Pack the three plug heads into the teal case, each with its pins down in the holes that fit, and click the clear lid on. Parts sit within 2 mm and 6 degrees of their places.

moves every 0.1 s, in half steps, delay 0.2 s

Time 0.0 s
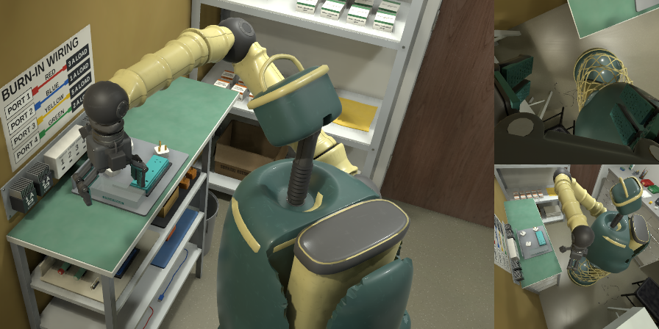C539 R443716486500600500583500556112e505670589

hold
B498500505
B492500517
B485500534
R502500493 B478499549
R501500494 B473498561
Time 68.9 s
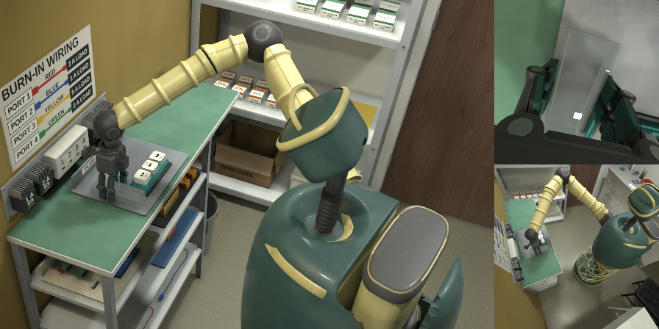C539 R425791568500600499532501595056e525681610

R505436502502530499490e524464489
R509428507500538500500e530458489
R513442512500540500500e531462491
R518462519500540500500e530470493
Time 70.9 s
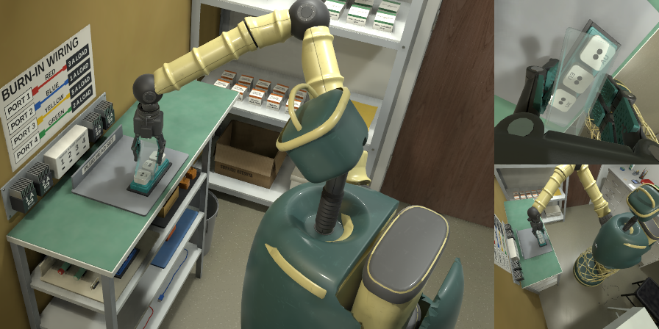C539 R449775594500600500600500491056e554658607

R503506503500522500500e495492491
R500504500500514500500
R500502500500508500500
hold
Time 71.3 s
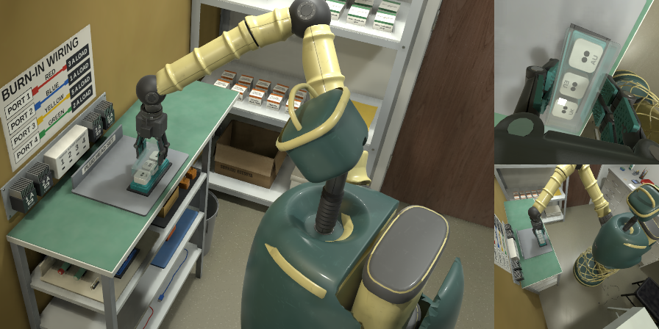C539 R450776595500600500595500470056e553657605

hold
hold
hold
R499500498
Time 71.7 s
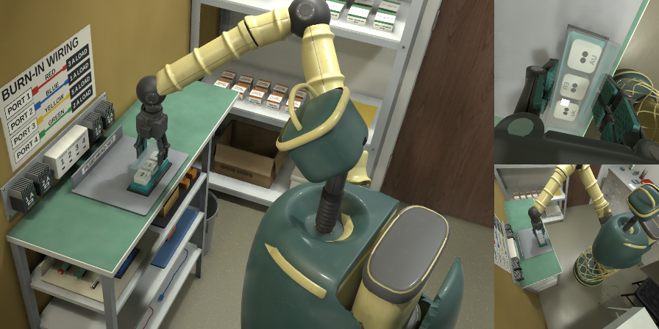C539 R450777595500600500595500468056e553656605

hold
R499500498
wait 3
R501512497501502504500
R502522495505502507500
R502526495507500506500
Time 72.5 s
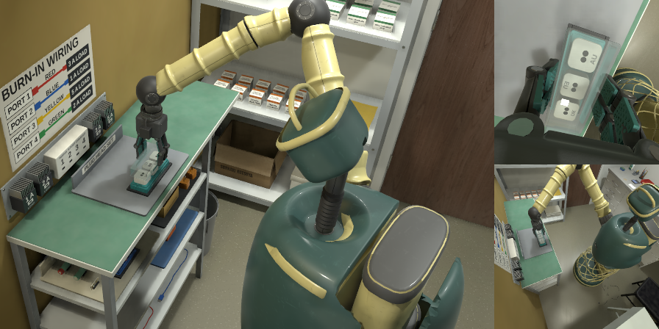C539 R450778595499600501594501467056e552656604

R502524495507500506500e496498495
R503518497e498502501
R502512499e499504503
R501506502e499502503
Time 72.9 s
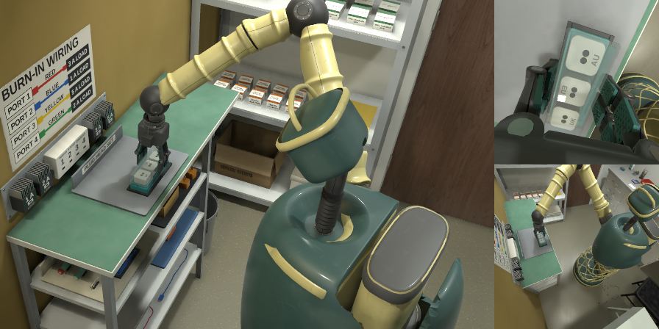C539 R451783594495600505594506467056e551656603

R499504503e499502503
R498502505e496500500
R496502506e496502500
R497502503499500498500e494506502
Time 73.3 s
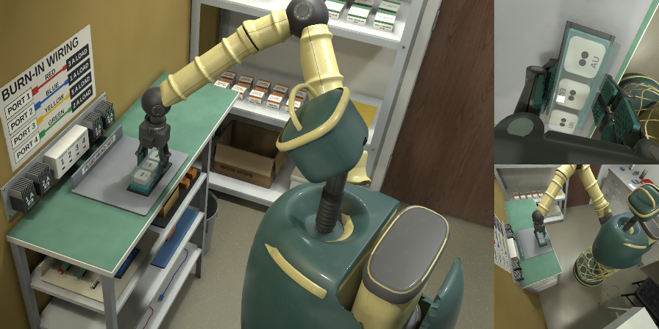C539 R451784595495600504594506467056e551656604

R498504501497500497500e494508507
R498504501496500495500
R497506499495500493500
R499504498496500495500
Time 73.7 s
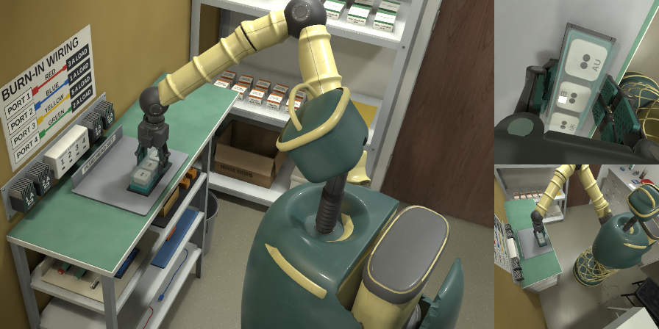C539 R450785595498600502594503467056e550658605

hold
hold
R499508498
R500516500
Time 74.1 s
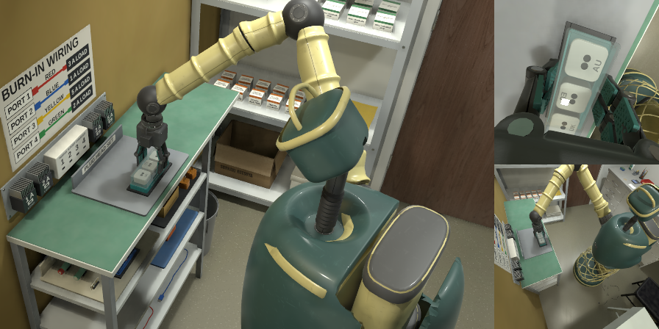C539 R450785595500600500594500467056e549659606

R500522500
R500526500
hold
hold
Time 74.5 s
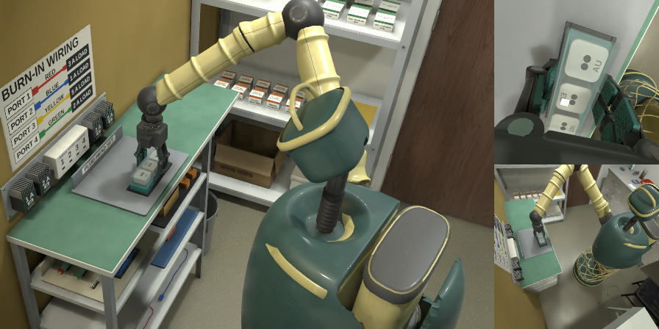C539 R450785595500600500594500467057e549659606

hold
R500514500
R500506500
R500500500
R500496500
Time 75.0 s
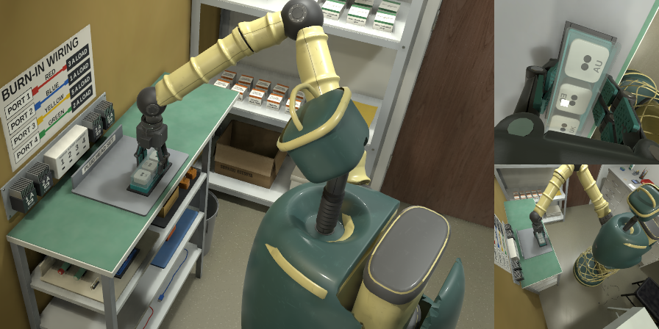C539 R450786595500600501594500467056e548659605

hold
hold
hold
R499500498
R499502498e502506506
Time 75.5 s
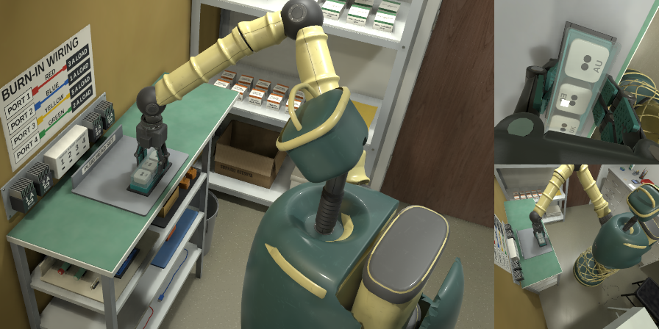C539 R450785595500600500594500467056e548659605

hold
hold
hold
R500502500500500500528
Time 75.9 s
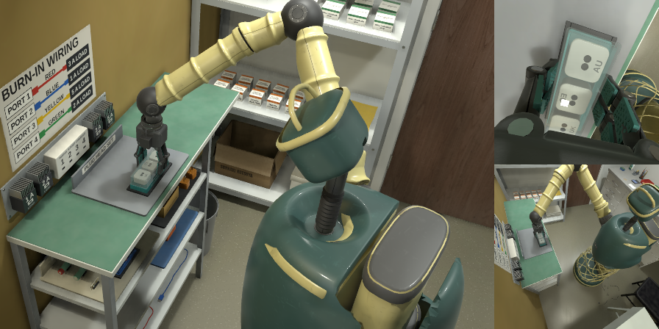C539 R450786595500600501594500467056e549659606

hold
hold
hold
R499482498
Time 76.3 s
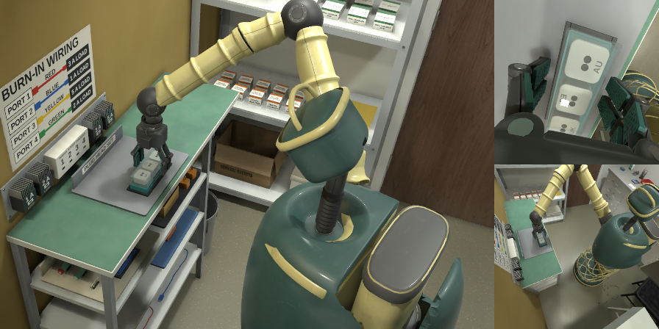C539 R450786595500600501594500467084e548659606

R499454498
R501432497e530482493
R502424499e534482494
R500426500e531480491
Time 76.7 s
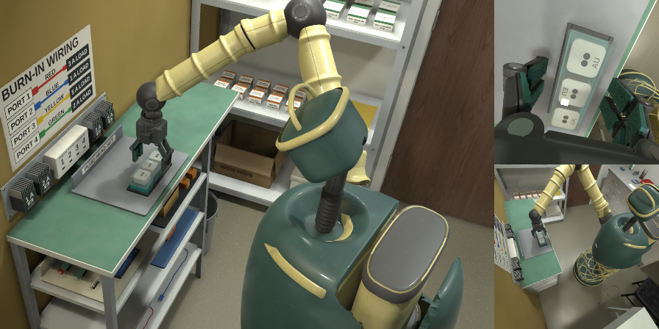C539 R450778595500600501594500467084e552657605

R500428500e527480488
R499444498e520486490
R499472498e509494495
Re500498500
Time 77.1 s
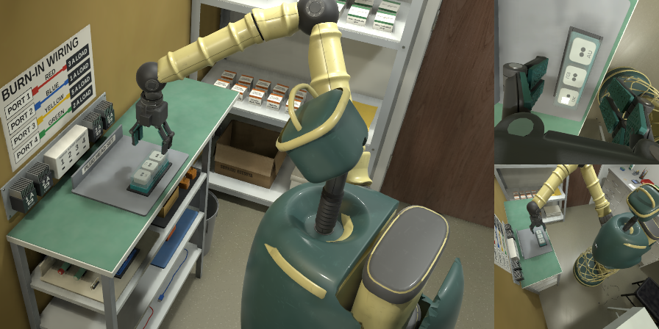C539 R450764595500600501594501467084e557653603

R498502501
hold
hold
hold
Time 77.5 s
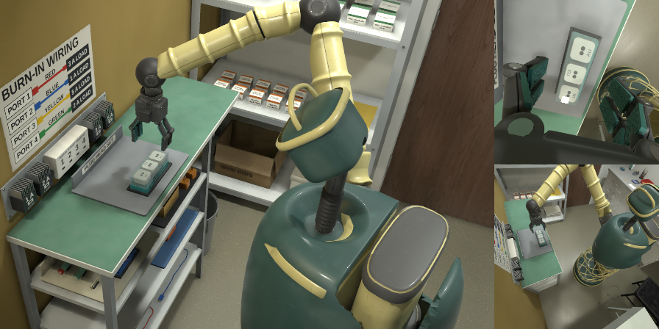C539 R450762595500600501594500467084e559652602

R500500500
hold
hold
hold
